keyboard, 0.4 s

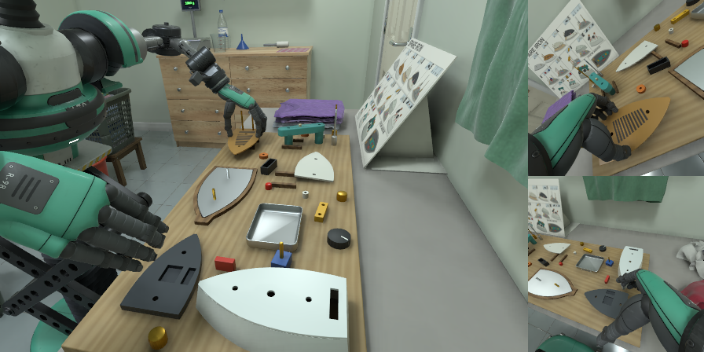R -190 211 292, -4 81 59, 96 19 -20, 96, tips 15 -12 123, 21 106 124, 4 106 125, -13 107 122, -28 104 102. L -71 308 828, 1 100 -1, -99 1 16, 69, tips 15 -6 125, 21 -88 126, 4 -92 126, -12 -86 121, -27 -88 109. Base. Camera 364, -2 48 88, 100 4 0

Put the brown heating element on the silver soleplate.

L> a1 s12 j1 x15
